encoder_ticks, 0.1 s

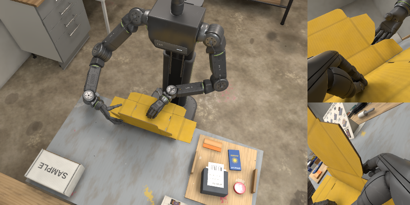R joints 37 40 -45 68 128 -64 2, 520 -148 958, -47 86 -21, 88 42 -25, 81, tips 13 -11 103, 17 82 106, 3 90 105, -11 90 102, -24 88 86. L joints 6 25 -62 105 -65 -41 97, 431 -21 872, 62 -36 -70, -72 11 -69, 0, tips 10 -39 103, 18 -41 105, 2 -44 106, -10 -43 102, -24 -40 92. Torso joints 801. Base. Camera 1042 275 2109, -49 -20 -85, -37 93 -1
2471,2507,1534,2819,3501,1321,2071,81,13,-11,103,17,82,106,3,90,105,-11,90,102,-24,88,86,2117,2332,1348,3247,1313,1583,3157,0,10,-39,103,18,-41,105,2,-44,106,-10,-43,102,-24,-40,92,801,0,0,2048

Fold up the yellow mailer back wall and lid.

2447,2522,1549,2867,3473,1327,1972,81,13,-10,103,17,78,106,4,90,105,-11,90,102,-24,88,86,2119,2329,1349,3230,1315,1589,3167,0,14,-42,102,17,-35,103,3,-37,104,-10,-43,102,-24,-40,92,800,0,0,2048
